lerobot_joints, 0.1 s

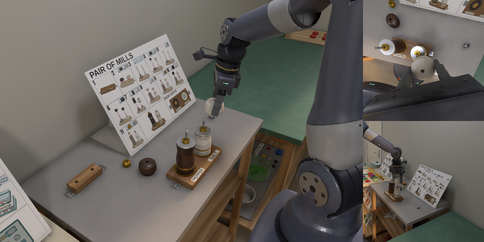R joints 32 20 99 11 58 113, 412 -177 185, 15 10 -98, 50 -87 -1, 54. Torso joints 532. Base. Camera 95 489 648, 45 -68 -58, -83 -55 1
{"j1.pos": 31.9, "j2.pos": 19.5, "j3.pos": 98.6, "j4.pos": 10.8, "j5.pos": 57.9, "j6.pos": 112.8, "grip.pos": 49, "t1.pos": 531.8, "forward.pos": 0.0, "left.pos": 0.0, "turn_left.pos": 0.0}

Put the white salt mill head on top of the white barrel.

{"j1.pos": 30.9, "j2.pos": 19.6, "j3.pos": 98.6, "j4.pos": 10.8, "j5.pos": 57.7, "j6.pos": 113.8, "grip.pos": 41, "t1.pos": 531.8, "forward.pos": -0.1, "left.pos": 0.0, "turn_left.pos": 0.0}
